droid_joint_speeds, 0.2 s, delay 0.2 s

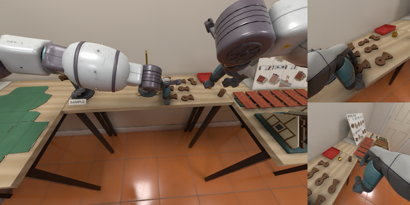R joints 162 57 -116 140 -102 108 -16, 577 -282 165, 31 6 -95, 12 -99 -2, 27, tips 24 25 133, 25 91 135, 9 55 93. L joints 134 28 -110 116 47 -55 103, 691 -119 -1, -3 -29 -96, -98 18 -2, 26, tips 24 -26 133, 25 -90 135, 9 -54 93. Torso joints 283. Base. Camera 256 -5 432, 68 -4 -73, -6 -100 0

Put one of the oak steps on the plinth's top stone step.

[0.00, 0.00, 0.00, 0.00, 0.00, 0.00, 0.00, 0.77, 0.000, 0.000, 0.000, 0.000, 0.000, 0.000, 0.000, 0.000, 0.000, 0.00, 0.00, 0.00, 0.00, 0.00, 0.00, 0.00, 0.89, 0.002, -0.008, 0.000, 0.001, 0.012, 0.000, 0.000, 0.000, 0.000, 0.000, 0.000, 0.000, 0.00]
